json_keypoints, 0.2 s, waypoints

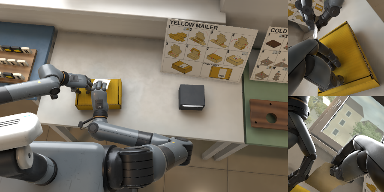R 478 -32 169, 85 4 -53, 53 2 85, 0, tips 16 39 123, 24 51 125, 6 52 125, -13 47 121. L 484 56 85, 0 0 -100, -24 97 0, 20, tips 17 -29 124, 25 -65 125, 6 -67 125, -14 -66 121. Base. Camera -21 -242 1298, 37 0 -93, 2 -100 1
{"right": {"points": [376.4, -37.2, 231.9, 472.9, -32.2, 160.0, 483.4, -31.8, 177.0], "thumb": [16.2, 39.0, 123.2], "index": [23.9, 51.5, 125.0], "middle": [5.6, 51.6, 125.0], "ring": [-12.6, 47.2, 120.9]}, "left": {"points": [483.9, 56.6, 204.9, 479.3, 75.9, 84.9, 489.0, 36.7, 85.0], "thumb": [16.8, -28.9, 123.8], "index": [25.1, -64.9, 124.7], "middle": [5.6, -66.5, 124.6], "ring": [-14.2, -65.6, 121.4]}, "base": [0.0, 0.0, 0.000]}

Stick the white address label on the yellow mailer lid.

{"right": {"points": [376.6, -38.0, 225.8, 473.0, -32.1, 153.9, 483.5, -31.6, 170.9], "thumb": [18.0, 46.8, 120.9], "index": [23.9, 45.6, 122.9], "middle": [5.6, 47.2, 122.9], "ring": [-13.0, 47.0, 120.9]}, "left": {"points": [485.2, 56.7, 205.8, 480.1, 77.2, 85.8, 490.4, 35.5, 85.9], "thumb": [15.9, -27.5, 124.5], "index": [25.1, -65.1, 125.1], "middle": [5.6, -68.5, 125.6], "ring": [-14.4, -65.5, 121.4]}}
